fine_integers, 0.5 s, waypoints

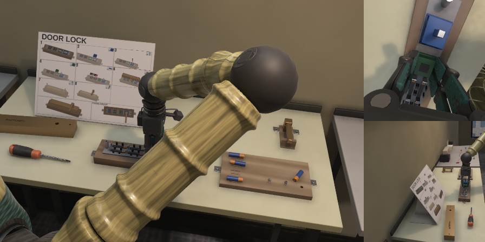R 627 -230 64, 1 -1 -100, -99 -13 -1, 31. Base. Camera -261 -536 910, 76 19 -62, 28 -96 5
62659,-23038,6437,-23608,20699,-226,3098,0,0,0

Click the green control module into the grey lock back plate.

62673,-23079,6409,-23608,20699,-219,4316,4,0,-3
